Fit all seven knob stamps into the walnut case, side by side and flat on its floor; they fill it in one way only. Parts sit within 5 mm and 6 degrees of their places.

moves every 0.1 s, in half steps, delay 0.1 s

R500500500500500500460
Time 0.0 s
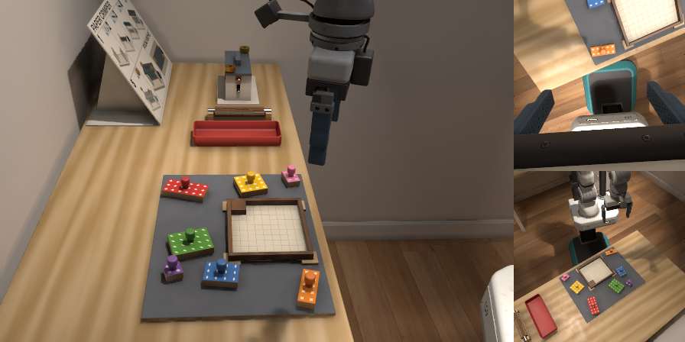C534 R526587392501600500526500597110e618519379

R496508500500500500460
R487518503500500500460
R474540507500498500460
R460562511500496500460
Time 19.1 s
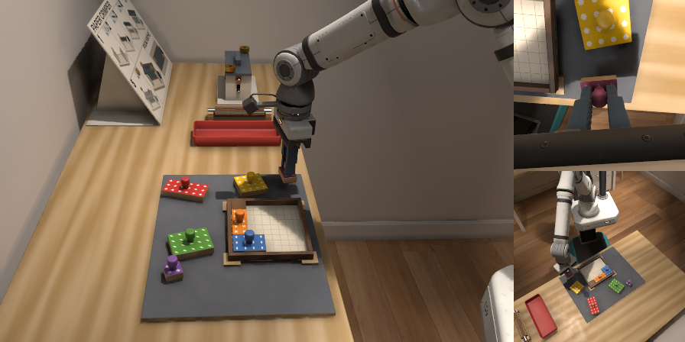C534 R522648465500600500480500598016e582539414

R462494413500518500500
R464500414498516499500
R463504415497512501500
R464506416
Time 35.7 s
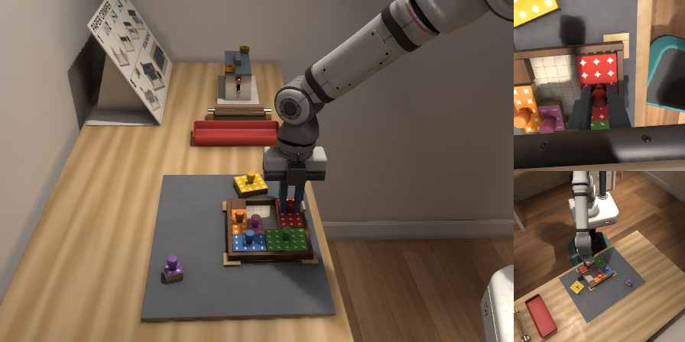C534 R523655440500600499600500507016e583535405

R500502500
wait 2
R500502500500500500514
R500502500500500500510
hold
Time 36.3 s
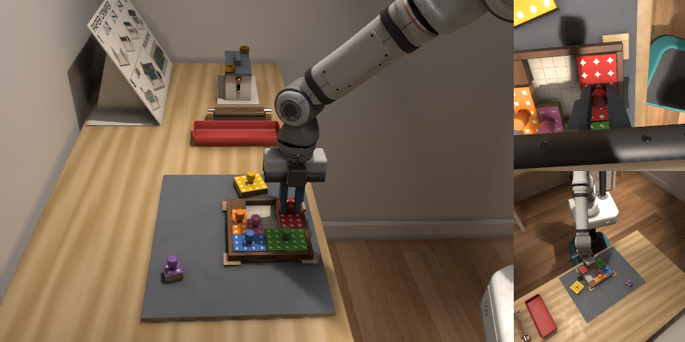C534 R523655440500600500600500507017e583535405

R500500500
hold
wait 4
R500492500500492500500
R500480500500484500500
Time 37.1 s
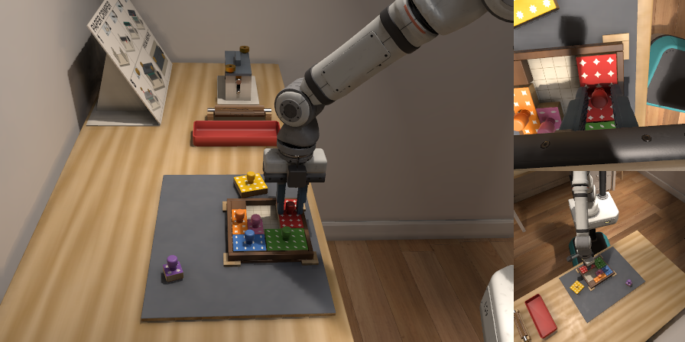C534 R523655440500600500600500507026e583535405

R498462499500474500500
R492450494500468500518
R474452480500464500500
R455464465500464500500
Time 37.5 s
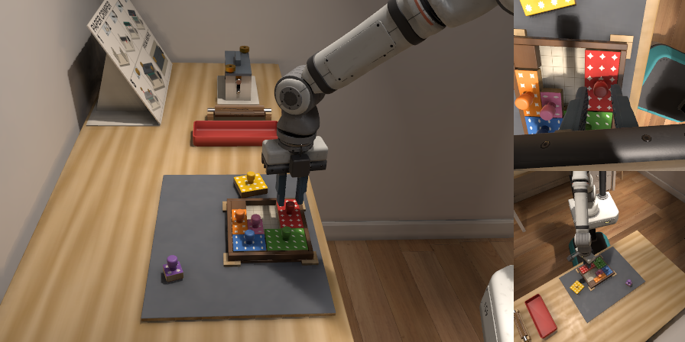C534 R522648440500600500597500524026e586533403

R434480453500464500500
R423492444500462500500
R418500440500462500500
R418500440500464500500
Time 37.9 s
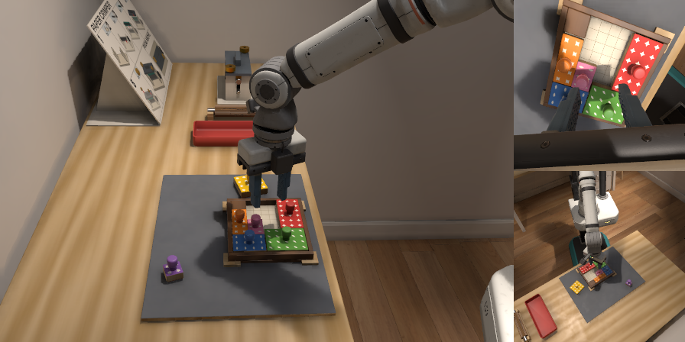C534 R510643431500600500587500550044e581534399

R420500441500464500500
R420500441499464502500
R420504441499464502500
R420508441499464502500
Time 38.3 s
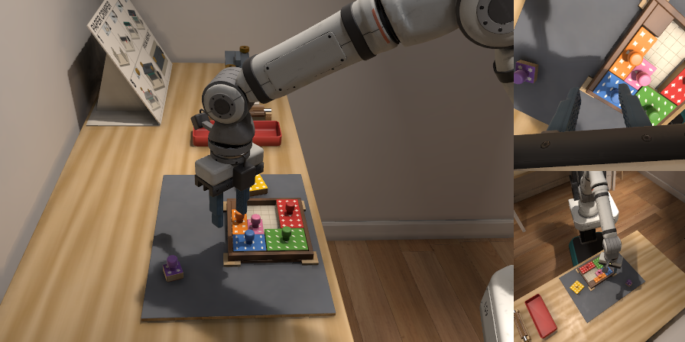C534 R493643418501600500570500571044e571540394

R422512442500464500500
R428514447500466500500
R447512459499472502500
R466508474499478502500
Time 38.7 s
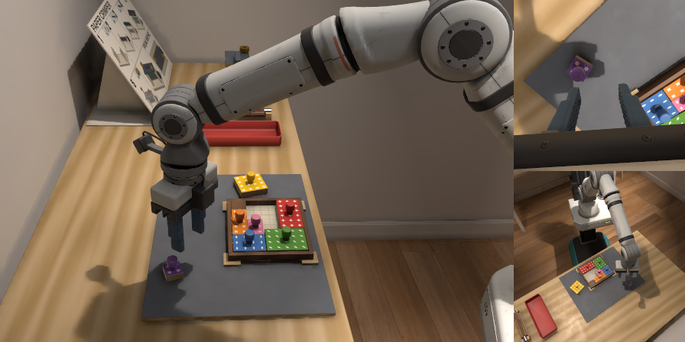C534 R476645405501600500549499587044e559549390

R483502489
R495502497
hold
hold
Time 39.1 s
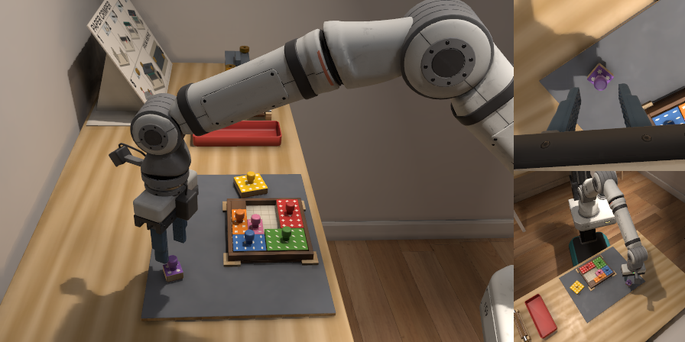C534 R471647402501600500540500591044e556553388

hold
hold
R500510500
R499522502
R499534502500498500500
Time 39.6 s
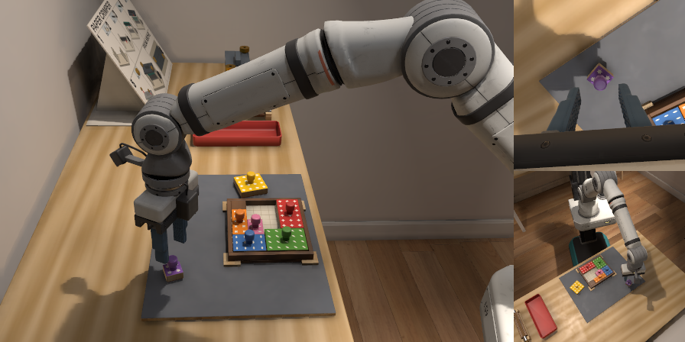C534 R471647402500600500541500591044e556553388

R501536503
R502532501
R500524500500500500460
R500514500500500500460
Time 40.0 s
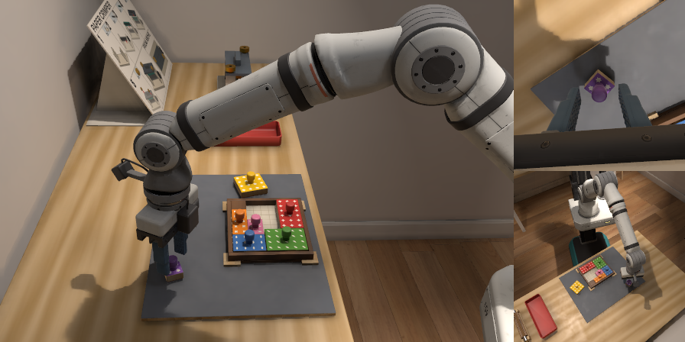C534 R471655402500600500540500592044e553556389

R500506500500500500460
R500502500500500500460
hold
hold
